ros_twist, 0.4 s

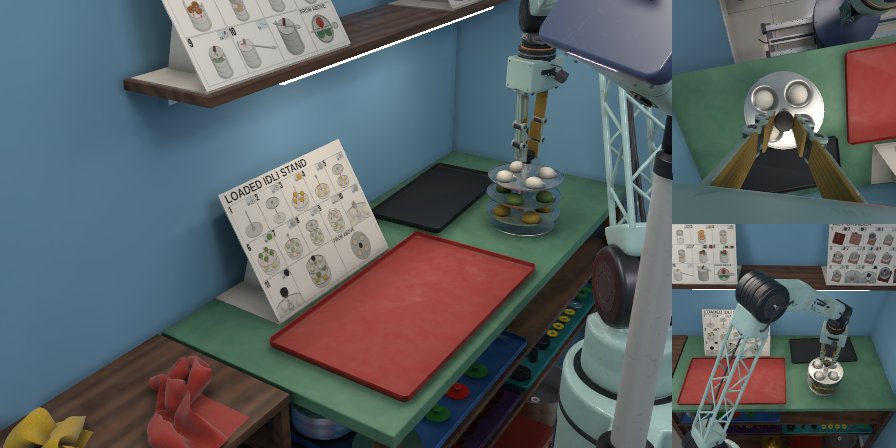R 456 -565 1030, 1 0 -100, 33 94 0, 37. Camera -175 1226 1715, 51 -74 -43, -83 -56 -2

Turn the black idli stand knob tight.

twist: {linear: {x: 0.000, y: -0.001, z: -0.001}, angular: {x: 0.01, y: 0.01, z: -1.56}}
gripper: {position: 0.000}
